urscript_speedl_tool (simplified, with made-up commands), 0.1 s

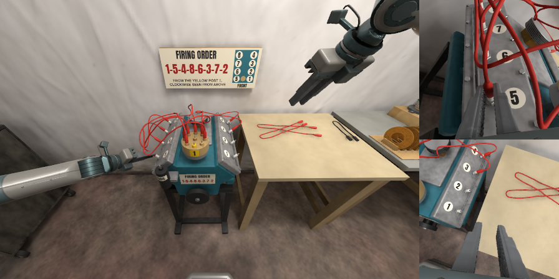R 293 206 443, -10 88 46, 98 0 21, 25. L -303 536 514, 47 49 73, 71 -71 2, 14. Base. Head 0 40. Camera 573, 0 65 76, 100 0 0

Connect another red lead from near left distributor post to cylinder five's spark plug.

right: speedl(in_tool([0.000, 0.000, 0.000, 0.00, 0.00, 0.00]), a=5)
right: rq_move(205)
left: speedl(in_tool([0.000, 0.000, 0.000, 0.00, 0.00, 0.00]), a=5)
left: rq_move(205)
set_base([0.000, -0.001, 0.01])
set_head([0.00, 0.00])
